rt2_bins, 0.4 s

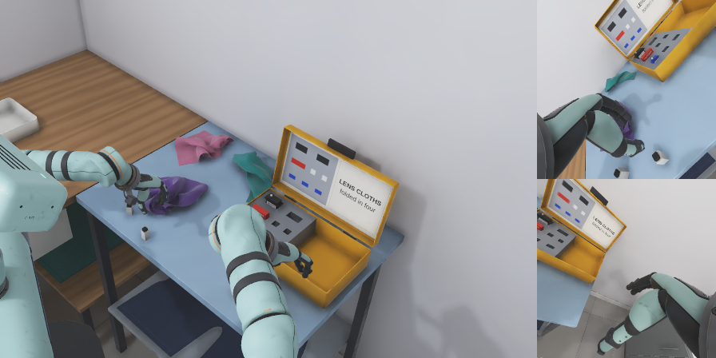R 515 -58 1083, 0 0 -100, 100 0 0, 81, tips 13 -10 103, 18 89 104, 3 90 105. L 397 392 919, 1 0 -100, -93 -36 -1, 37, tips 13 -15 105, 18 -64 105, 3 -64 105. Base. Camera 159 -637 1910, 36 66 -65, 90 -44 6

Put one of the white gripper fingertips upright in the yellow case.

0 128 128 128 128 128 128 0 128 128 128 128 128 128 128 128 128 110 133 105 127 128 128 138 128 128 128 128 128 128 128 128 128 128 128 128
